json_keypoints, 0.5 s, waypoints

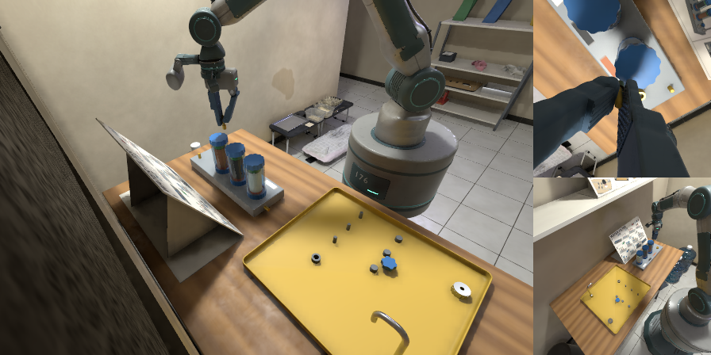R 519 -319 210, 0 0 -100, 64 -77 0, 5. Base. Camera 857 328 569, -47 -61 -64, -77 63 -4
{"arm": {"points": [519.4, -318.8, 330.3, 510.7, -308.9, 210.3, 527.0, -328.4, 210.2]}, "base": [0.0, 0.0, 0.000]}

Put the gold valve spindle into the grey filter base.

{"arm": {"points": [512.9, -403.6, 255.3, 506.7, -396.8, 135.2, 519.5, -412.2, 135.3]}, "base": [0.2, 0.3, 0.000]}
